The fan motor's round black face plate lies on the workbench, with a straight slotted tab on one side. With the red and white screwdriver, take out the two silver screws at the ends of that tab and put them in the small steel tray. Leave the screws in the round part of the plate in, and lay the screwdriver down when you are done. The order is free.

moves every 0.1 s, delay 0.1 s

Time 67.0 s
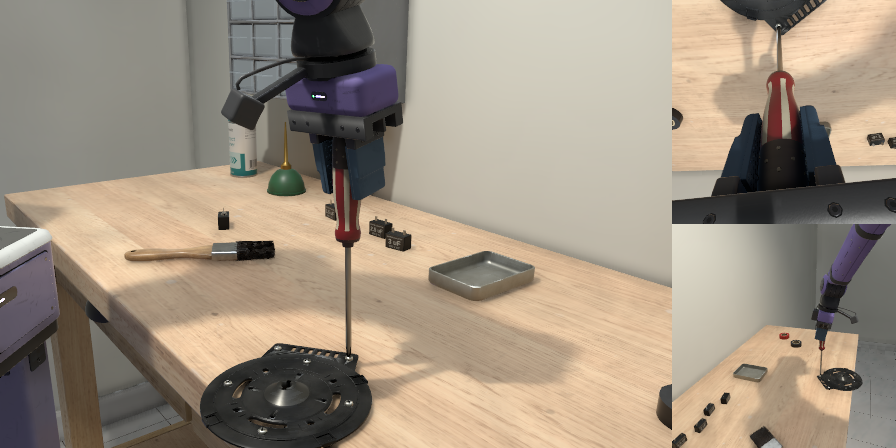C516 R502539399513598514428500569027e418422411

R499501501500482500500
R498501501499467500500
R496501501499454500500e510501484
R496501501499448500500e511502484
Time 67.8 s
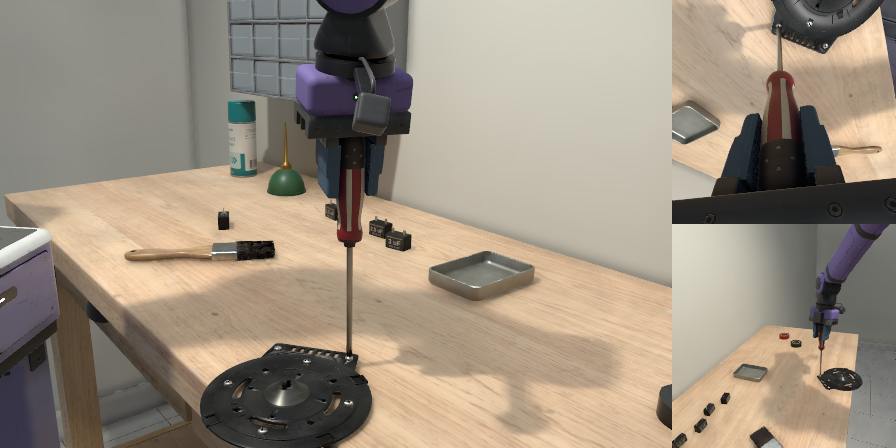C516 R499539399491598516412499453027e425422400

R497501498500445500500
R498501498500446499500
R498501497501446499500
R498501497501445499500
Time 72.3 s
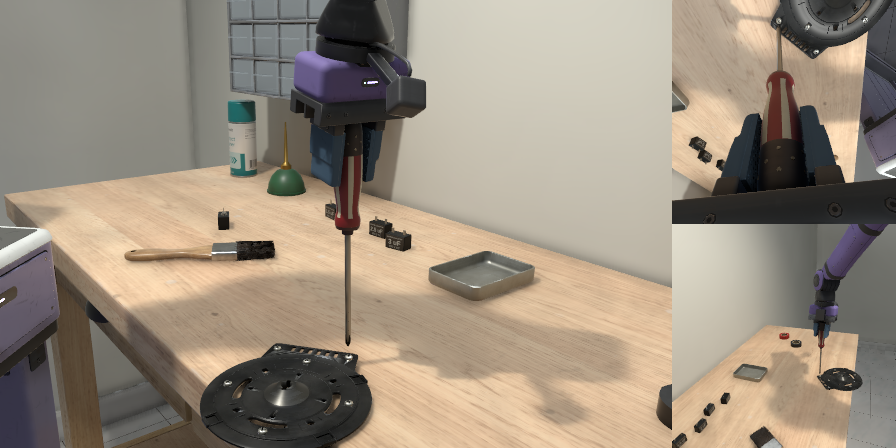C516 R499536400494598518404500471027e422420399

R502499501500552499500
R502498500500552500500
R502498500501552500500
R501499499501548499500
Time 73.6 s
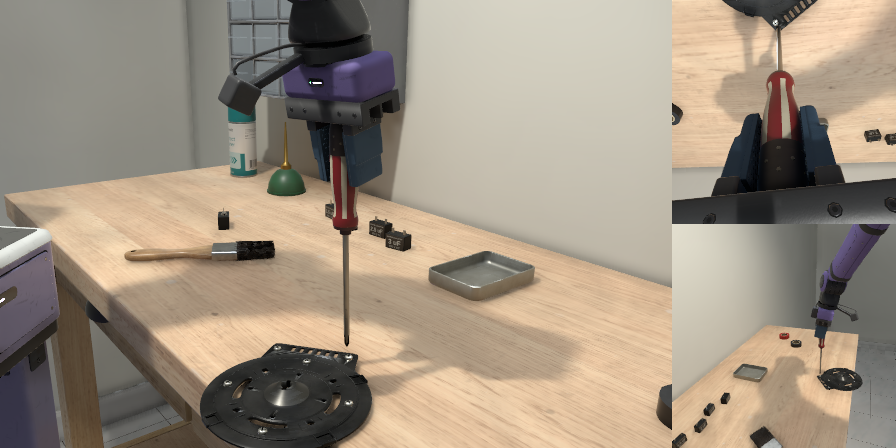C516 R502537399513598514428500569027e417420409

R499502499
R499502500
R499502500
R499503500
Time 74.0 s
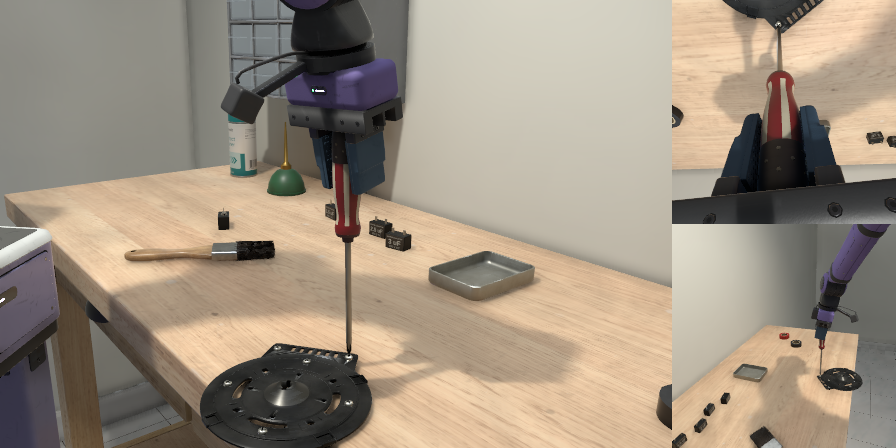C516 R502539399513598514428500569027e418421409

R499503500
hold
hold
R499501500500492500500
R499501500500482500500
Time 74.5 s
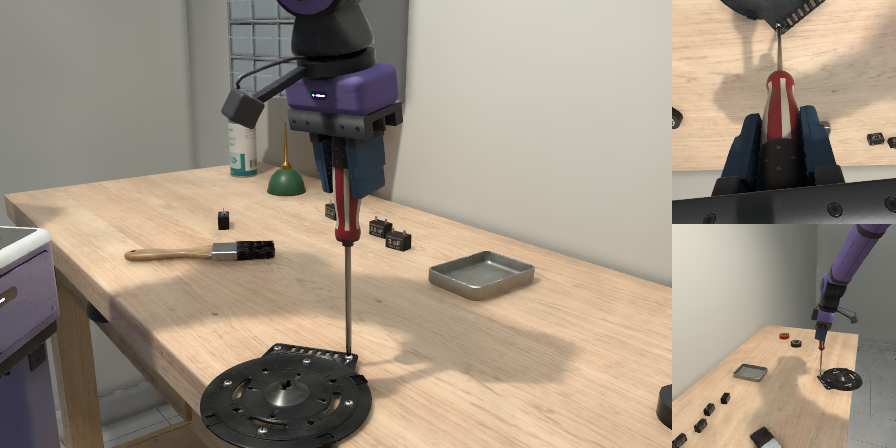C516 R502539399513598514425500566027e418421409

R498501501500467500500
R496501502499454500500e509501484
R495501501499447499500e511502484
R495501500500446499500e511503485
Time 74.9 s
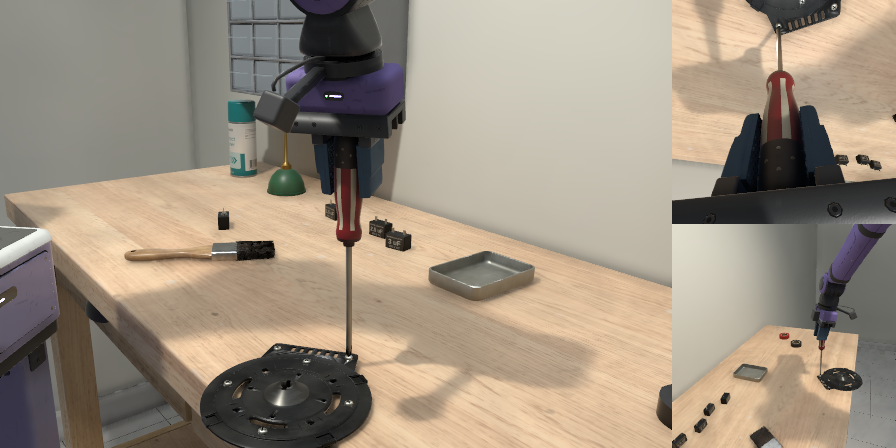C516 R500539400502598518401500511027e422421402

R496501499500445500500
R496501500500445500500
R496501499500446499500
R496501498500446499500
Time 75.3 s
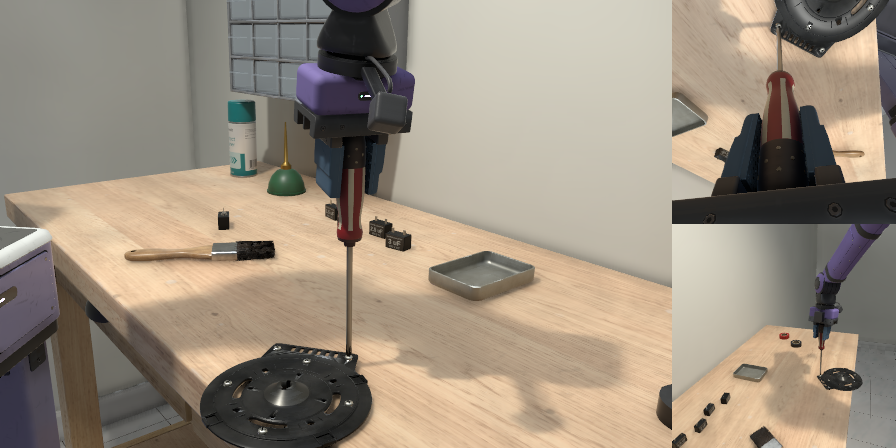C516 R499539399487598514423499436027e426422397

R497501498500445499500
R498501497501445500500
R499501497501446500500
R499501497501445500500
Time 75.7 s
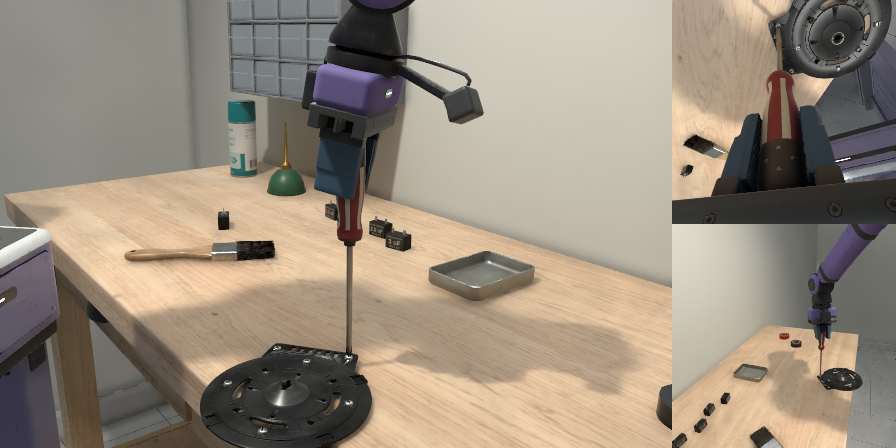C516 R498539397480598500494499400027e428423394

R499501498501446499500
R500501498501445499500
R501501498501445500500
R502501499501446500500e497497494
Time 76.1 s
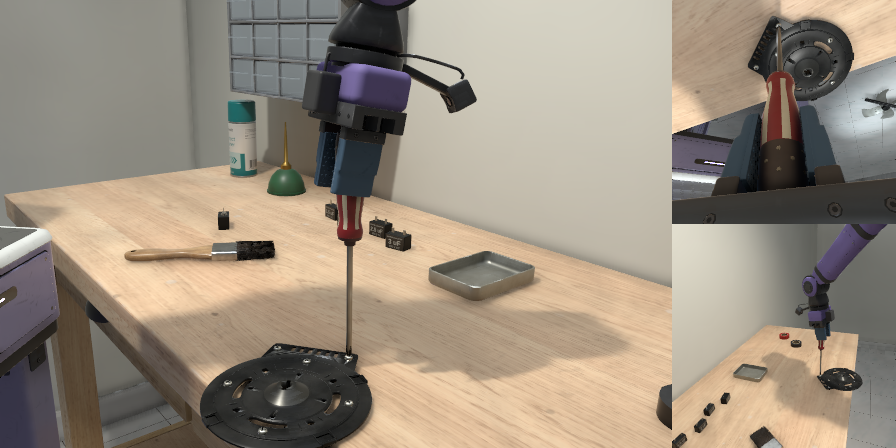C516 R499539396485598486567499426027e427422391

R502501499501445500500
R503501500501445500500
R503501500501445500500
R503501501501445500500
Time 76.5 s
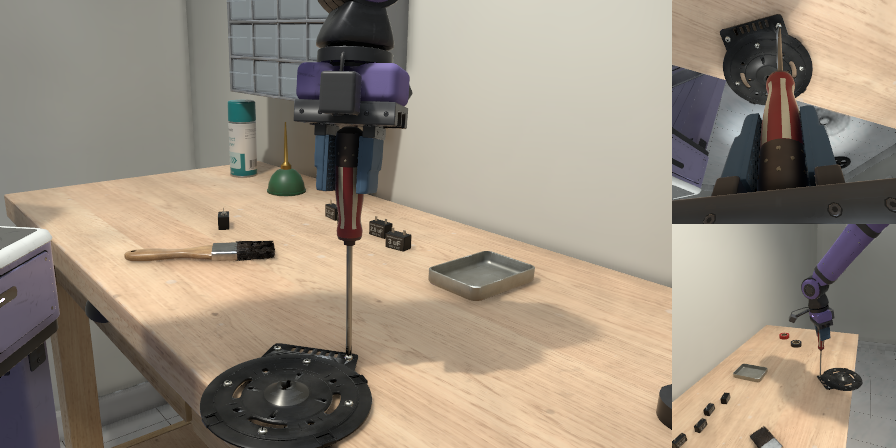C516 R500539395499598480600501497027e425420387

R502501502501445500500
R502501503501446500500
R502501503501445500500
R501501504501449500500
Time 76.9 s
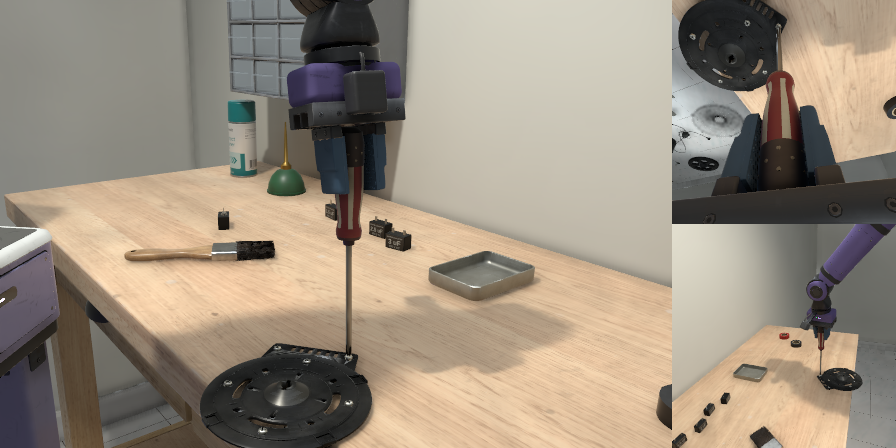C516 R502539396512598484578501563027e423418379

R500501503501468500500
R499501502501489500500
hold
R499501501
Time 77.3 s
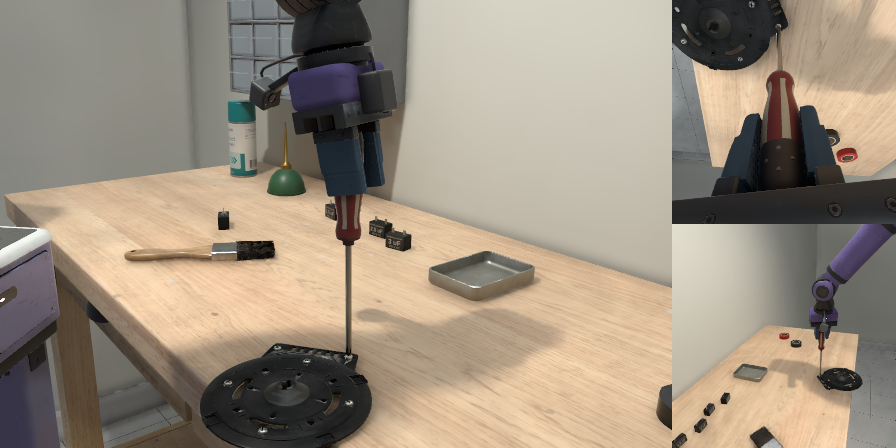C516 R502539396517598489549501587027e423418375

hold
R498496499
R498491498501502500500
R498491497501514500500
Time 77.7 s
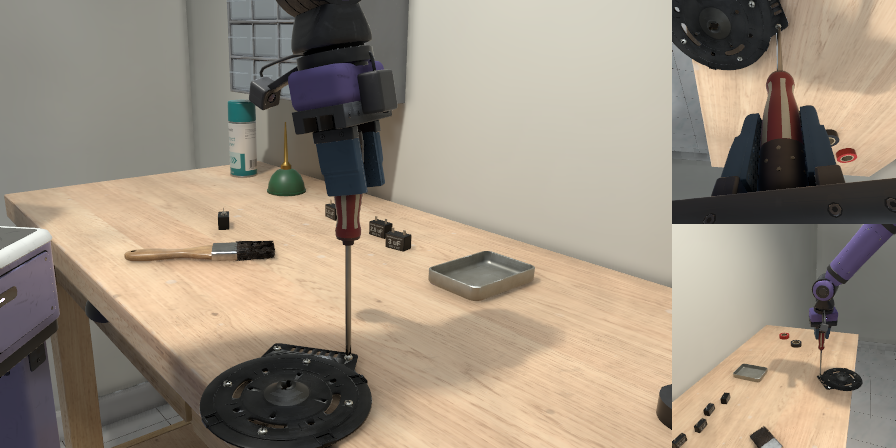C516 R502537396516598490550500587027e422417374

R497495498501528500500
R496497499500541500500
R496498499500548500500
R496499500500551500500
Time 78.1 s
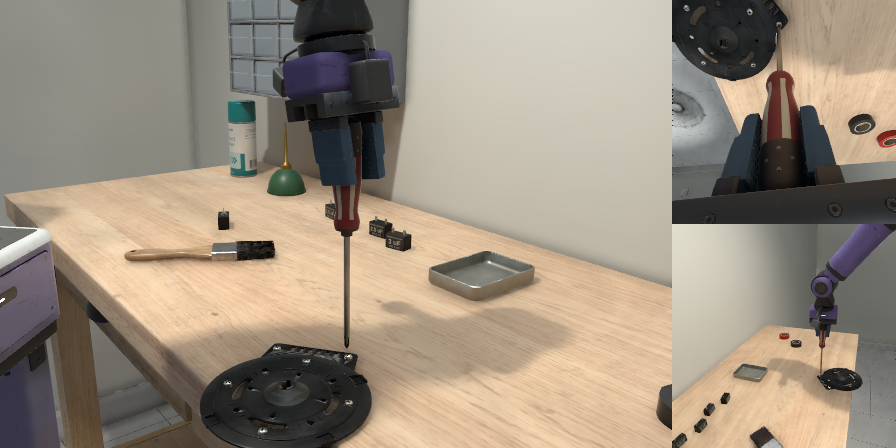C516 R501536395510598484583500555027e422417380

R495499500501552500500
R495498501501552500500e505505518
R495498501500552500500
R496499502500551500500
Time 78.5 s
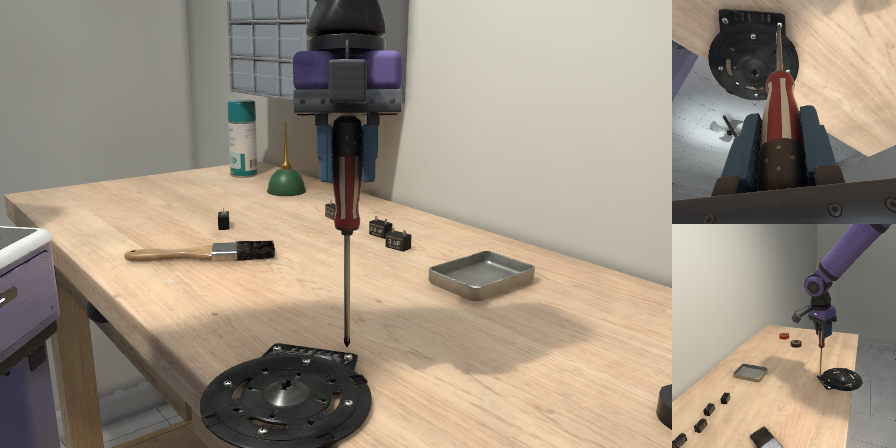C516 R499536395494598482595500470027e424419388

R496500502501552500500
R496499503501552500500
R496498504501552500500
R497498505501552500500
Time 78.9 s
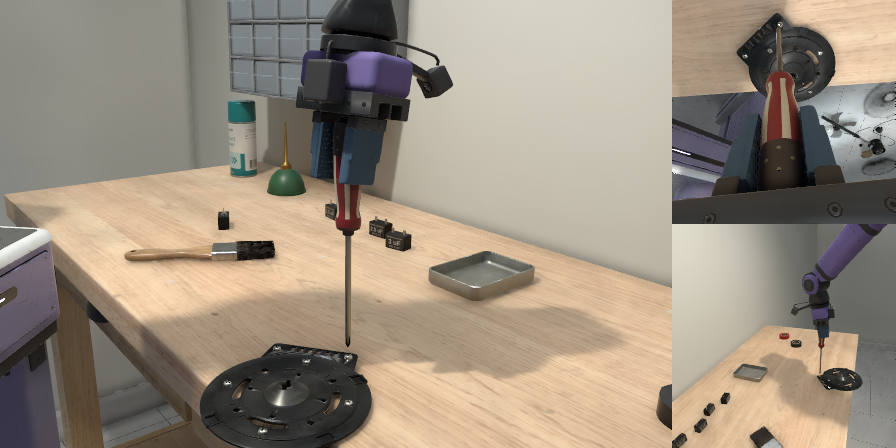C516 R498536396484598490555500417027e425421391

R498499504501552500500
R499499504501552500500
R499499504501552500500
R500499504501552500500
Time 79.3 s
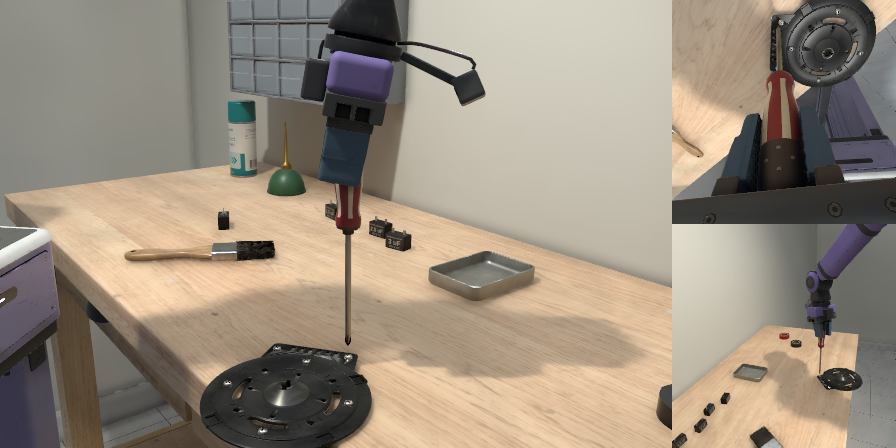C516 R498536399482598506470500404027e425421393

R501499504500552500500
R501499503500552500500e493498510
R501498503501552499500e491497512
R502498502501551499500
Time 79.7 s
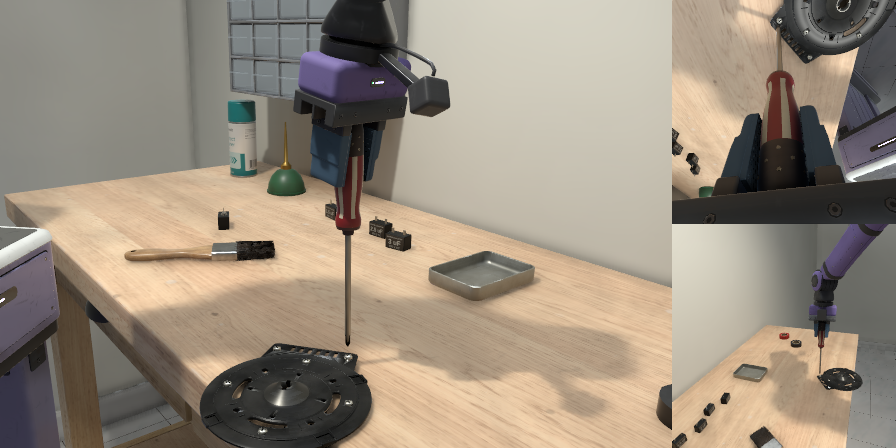C516 R499536400491598517411500454027e423420397

R502498501500551500500
R502498501500552500500
R501499500500551499500
R502499499501552499500
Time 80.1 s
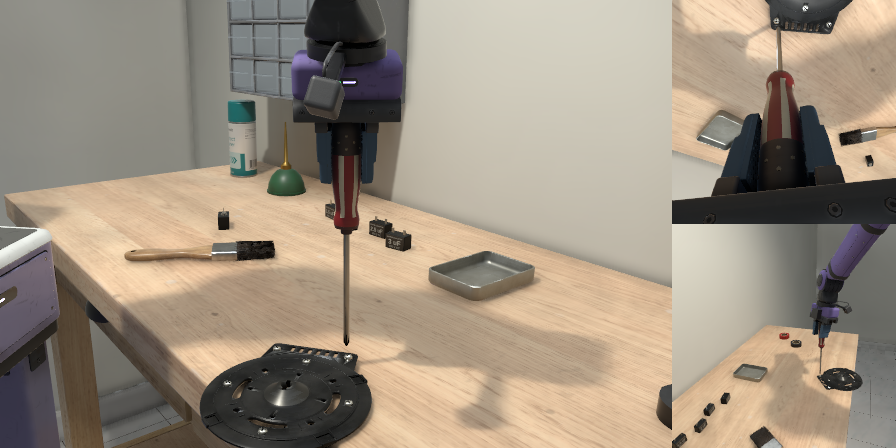C516 R500536401505598518404500530027e418419403

R502498499501548499500
R501498500500531500500
R499499500
hold
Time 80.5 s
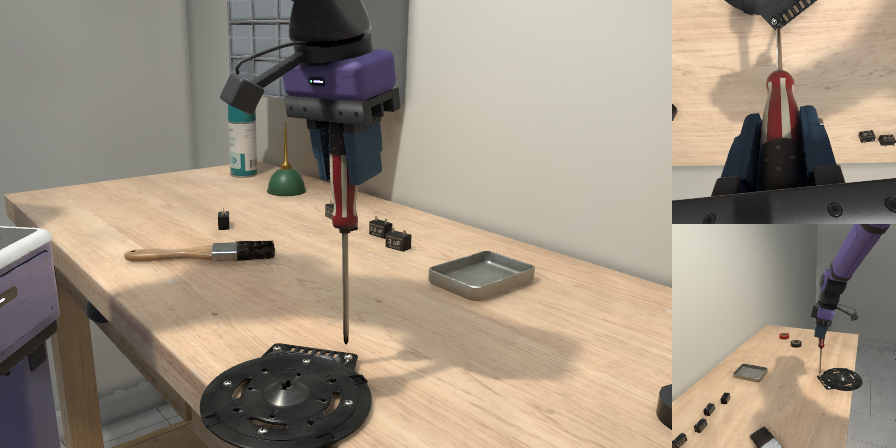C516 R501536400513598513428500569027e416419408

hold
hold
hold
R500500498
R501501495
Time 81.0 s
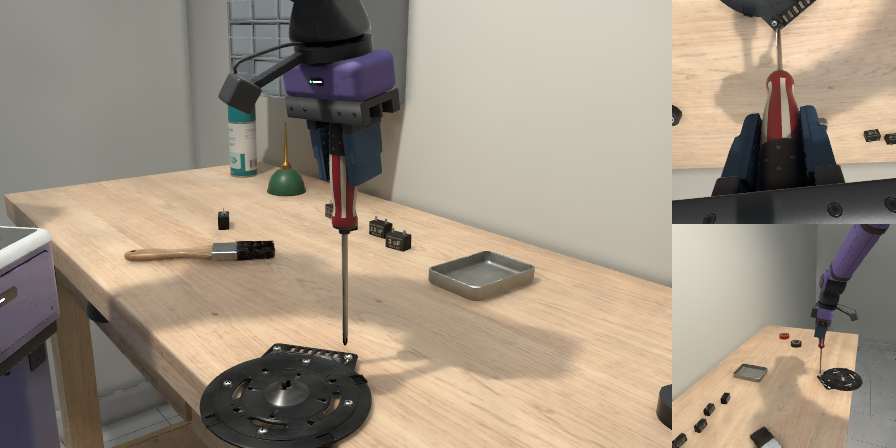C516 R501537400513598514428500569027e416420408

R500502496
R499502499
R499502500
R499503500
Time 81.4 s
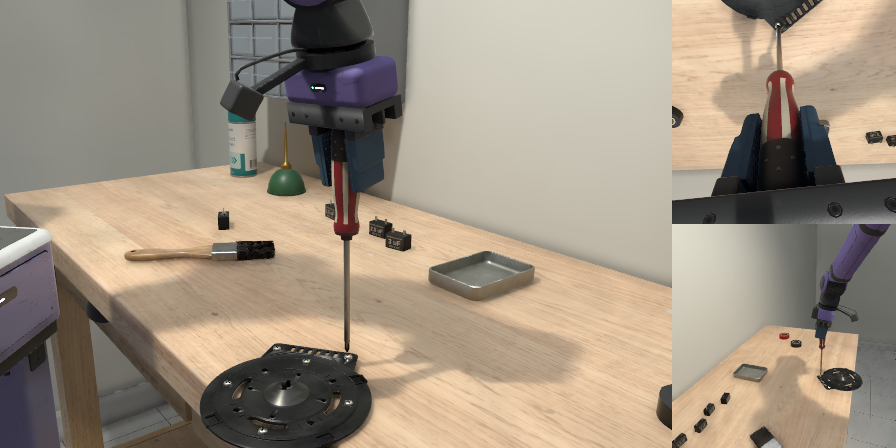C516 R501538399513598514428500569027e417420408

R499503500
R499503500
hold
hold
R499501500500493500500
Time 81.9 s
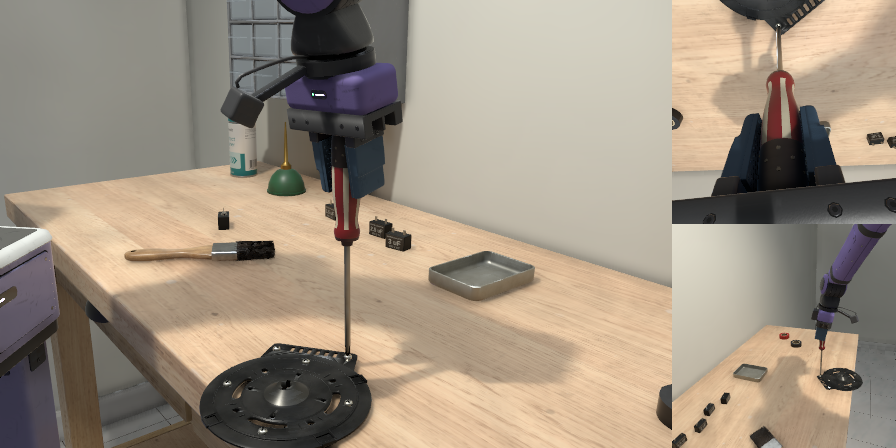C516 R501539399513598514428500569027e418421408

R499501501500483500500
R498501501499467500500
R496501502499453500500
R496501501500447500500
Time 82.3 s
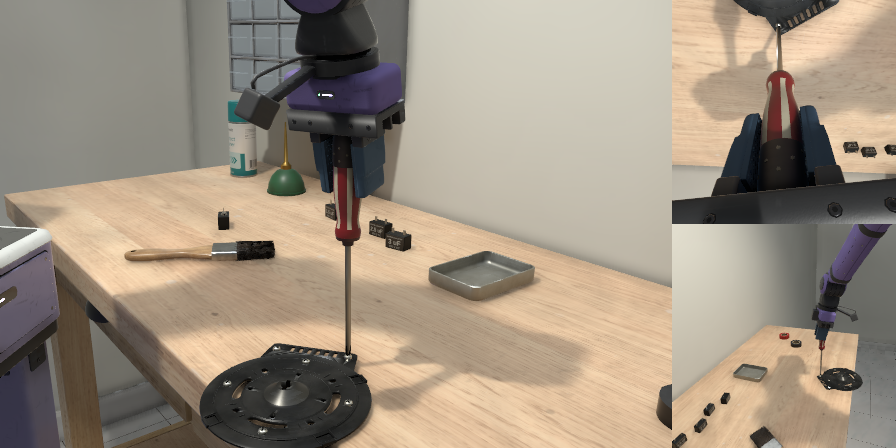C516 R501539400507598517408500539027e421420402

R495501500500446500500e511503486
R495501499500445499500
R496501499500445499500
R497501498500446500500
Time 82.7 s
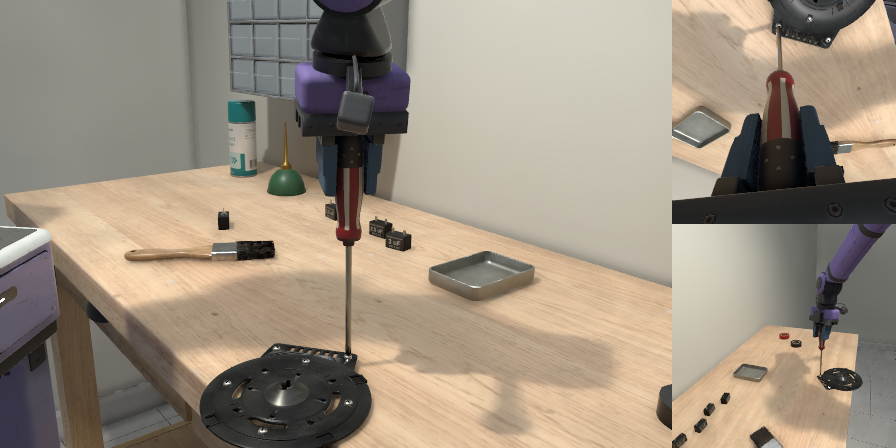C516 R499539399492598517408499461027e425422396

R497501498500445499500
R497501498500445499500
R498502498500446499500
R499502497500445499500
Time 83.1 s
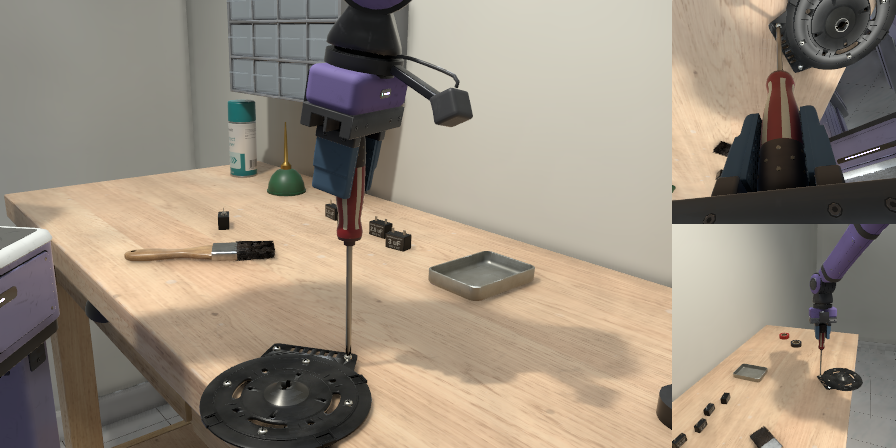C516 R498539398481598506464499407027e427423393

R500501497501446499500
R500501497501445499500
R501502497501445499500
R501501498501445500500e498498495
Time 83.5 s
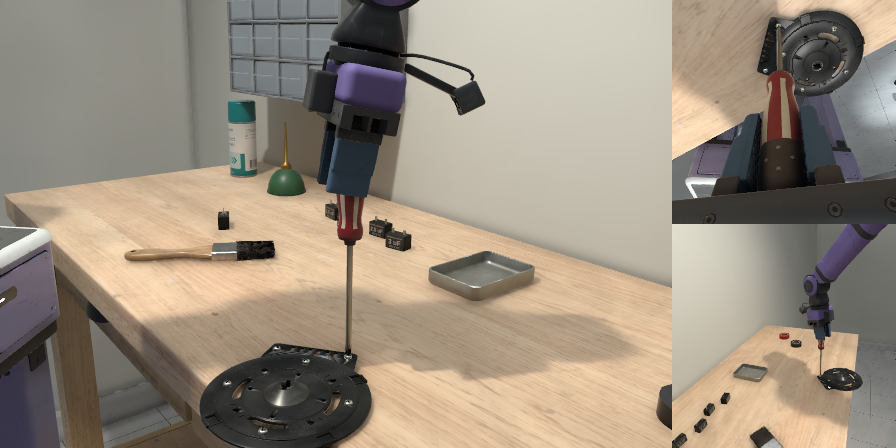C516 R498539397482598491542499409027e428422390

R502501498501446500500
R502501499501446499500
R503501499501445500500
R503501501501446500500
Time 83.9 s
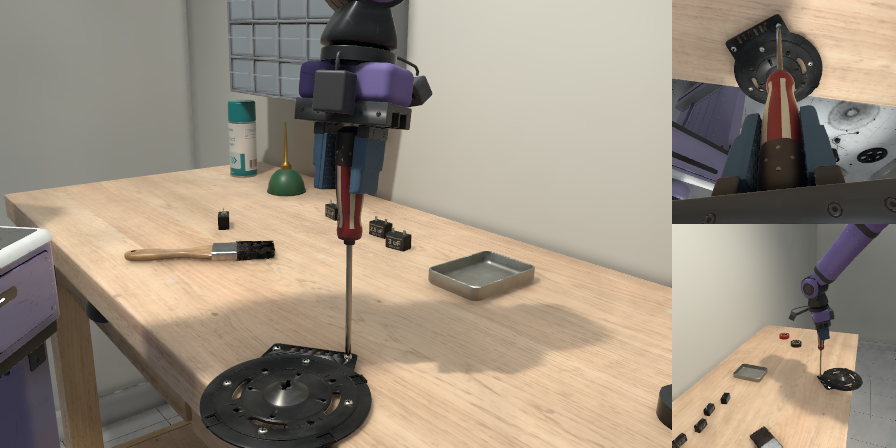C516 R500539395495598480597500477027e426421387

R503501501501445500500
R502501502501445500500
R502501502501445500500
R502501503501445500500
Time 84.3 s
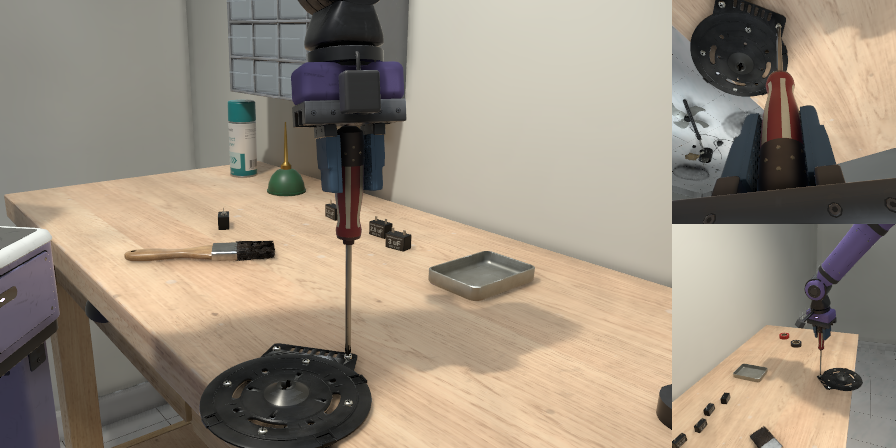C516 R501539396508598482589501546027e423418380

R502501503501450500500
R501501503501468500500
R500501502501488499500
hold
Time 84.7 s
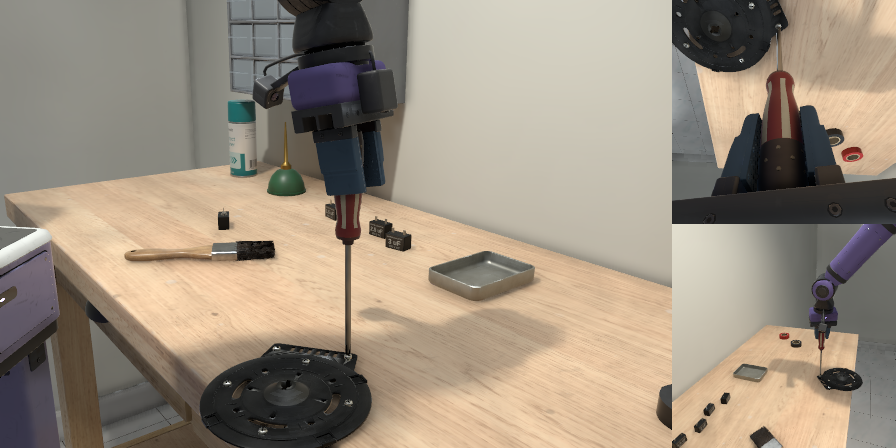C516 R502539397516598489549502587027e423418373

hold
R498496499
R497491498501503500500
R497491497501515500500
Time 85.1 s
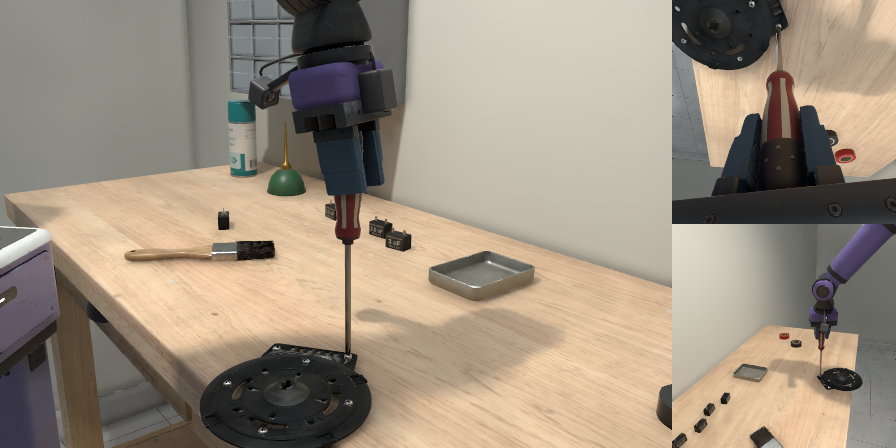C516 R502538396517598490549501587027e422417373

R498495498501529500500
R497497499501540500500
R496498499500548500500
R496499499500551500500
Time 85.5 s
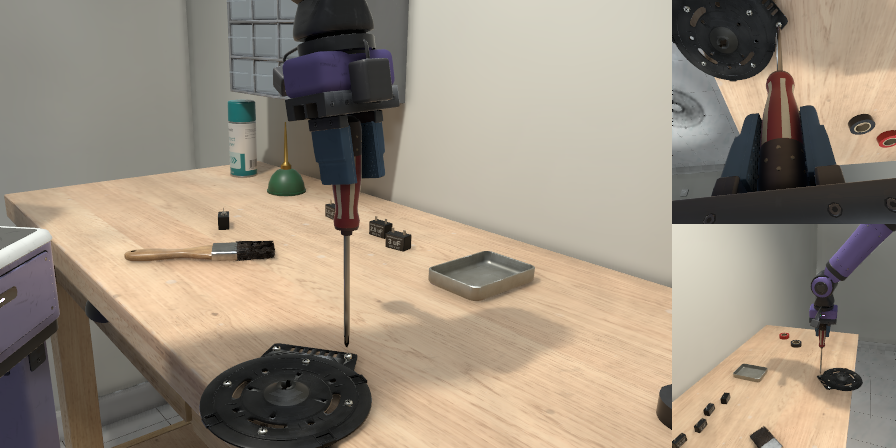C516 R501536395509598484589500547027e422417379

R495499500500552500500
R495498501501553500500e505505518
R495498502501552500500
R496499502501551500500
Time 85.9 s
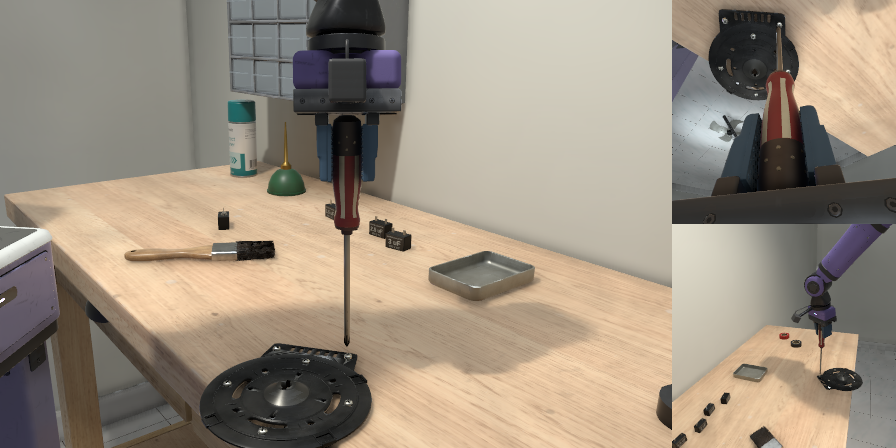C516 R499536396495598482595500470027e424419386

R496499502501552500500
R496499503501552500500
R496499503501552501500
R497499504501552500500
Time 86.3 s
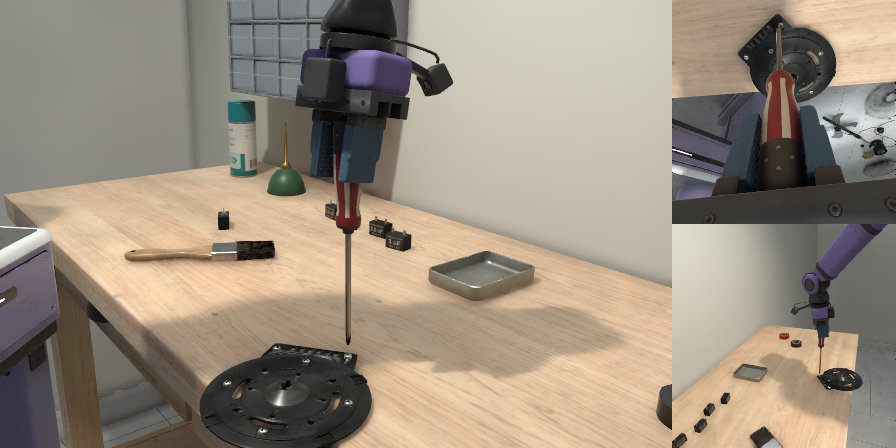C516 R498536397483598492546500411027e426421390

R498499504500552500500
R498499505500552500500
R500499504501552500500
R500498504501552500500
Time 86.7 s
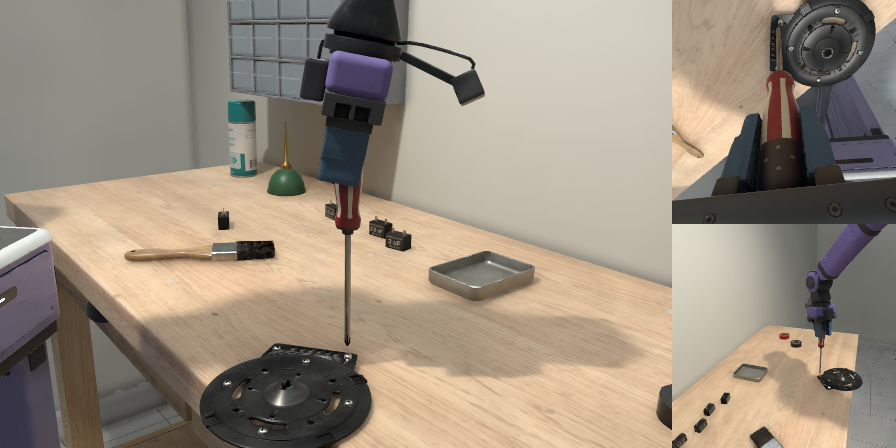C516 R498536399482598506470500404027e425421392

R501498503501552500500
R501498503501551499500
R501499502500552499500e491497511
R501498502500553500500e491497514
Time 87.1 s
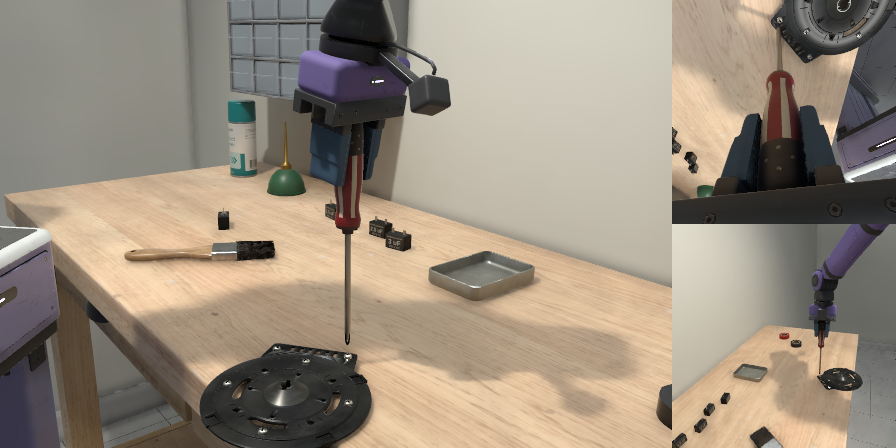C516 R498536400490598516417500445027e423420395

R502498502501552500500
R502498501501552499500
R502499500500552499500
R502499500500552500500
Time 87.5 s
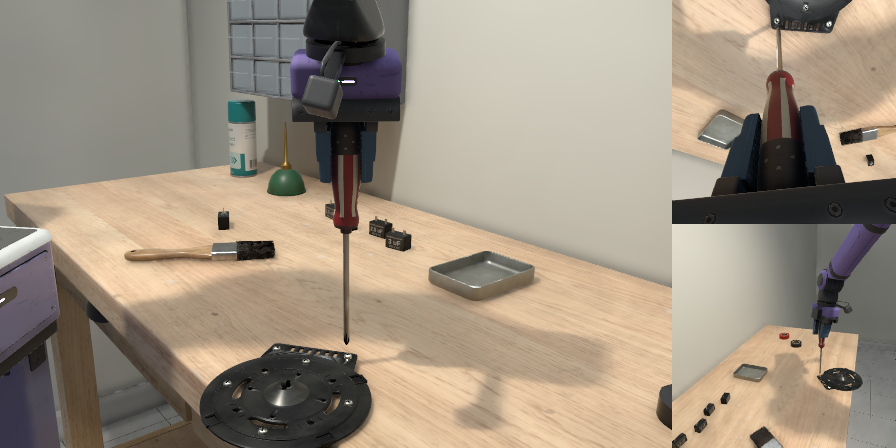C516 R500536401504598519402500521027e418419401

R501499500501547500500
R500498499500530499500
hold
R499499500500502500500
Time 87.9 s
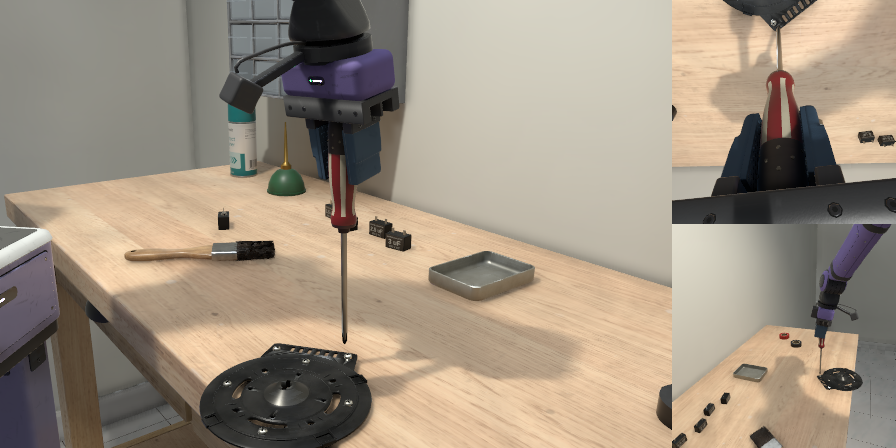C516 R501536400513598513428500569027e415419407

hold
hold
R500500497
R501501495
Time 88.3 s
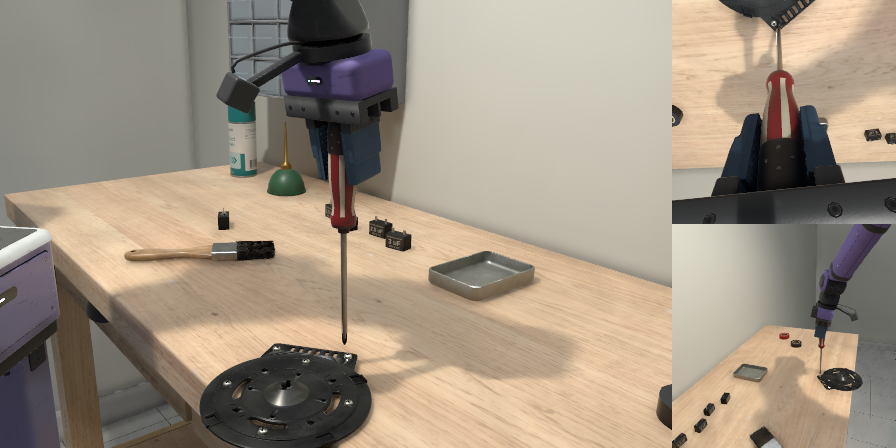C516 R501536400513598513428500570027e416419406

R501502497
R500502499
R499502499
R499502499
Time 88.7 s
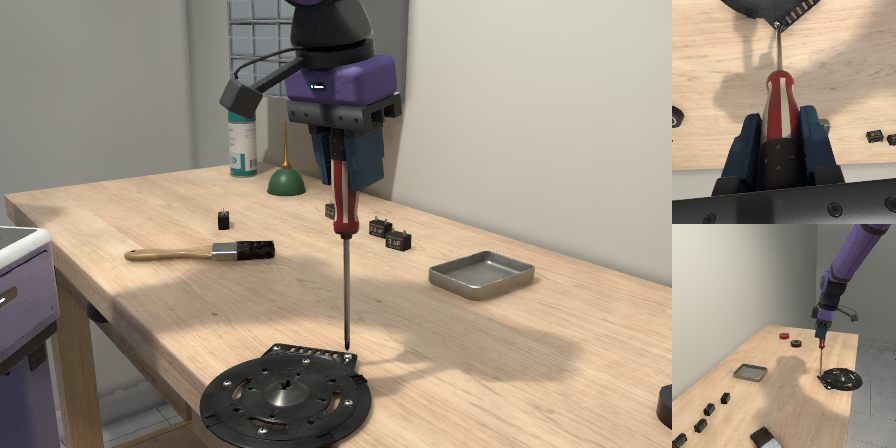C516 R501538399513598514428500570027e417420406

R499503500
R499503500
hold
hold
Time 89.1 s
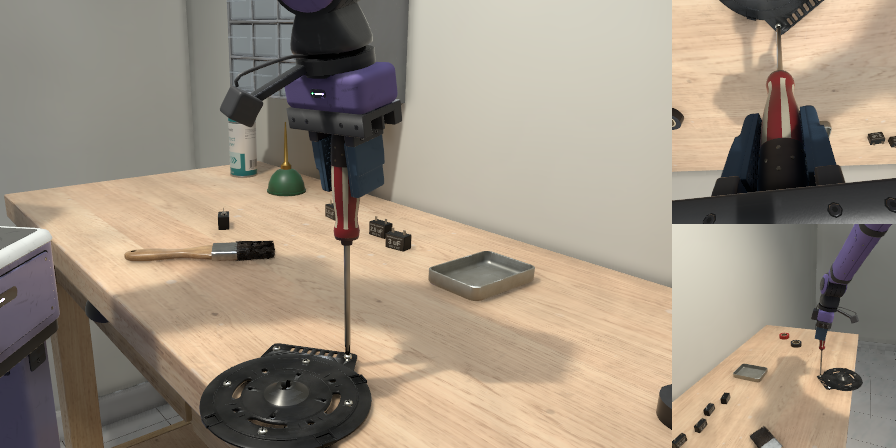C516 R501539399513598514428500570027e418420406

R499501501500492500500
R499501501499482500500
R498501501499466500500
R496501501500453500500
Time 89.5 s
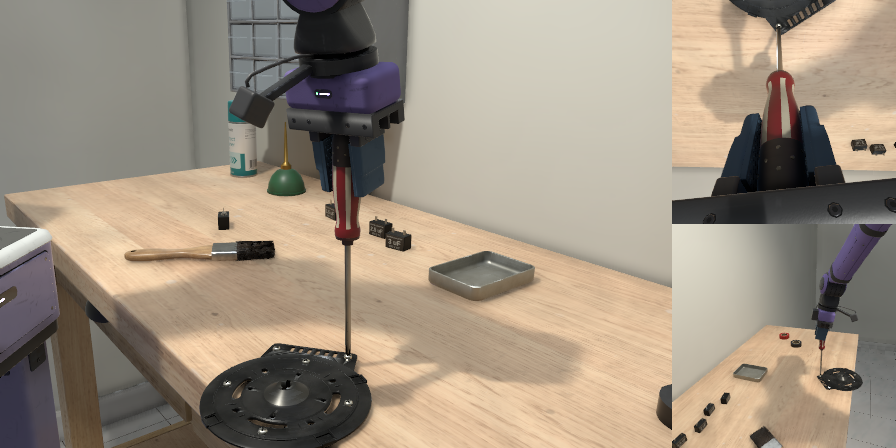C516 R501539400509598516412500547027e420420403

R495501500500447500500
R495501501499446499500e511504487
R496501500499446499500e510504490
R496501499500445500500e511505490
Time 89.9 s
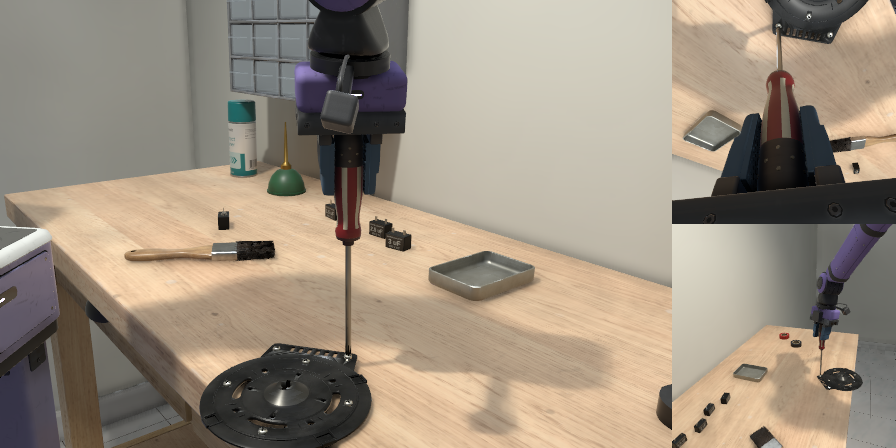C516 R500539400494598518404499471027e424421396

R496501498500445499500
R496501498500446499500
R498502498500446499500
R498502498500446499500
